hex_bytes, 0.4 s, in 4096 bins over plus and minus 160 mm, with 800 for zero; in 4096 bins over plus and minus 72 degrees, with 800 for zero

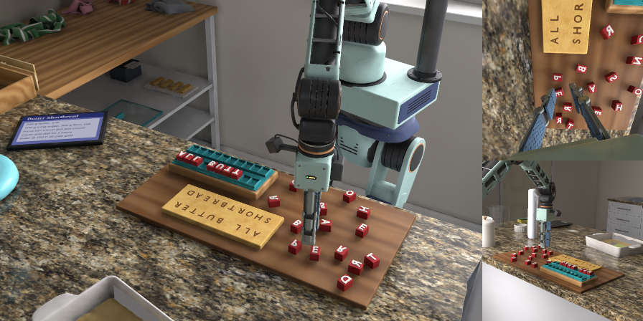R 121 713 842, 0 100 1, 25 0 97, 34. Base. Camera 785, -1 55 83, 100 2 0

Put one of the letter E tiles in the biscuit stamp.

74F7538807F77FA7DBC02800800800
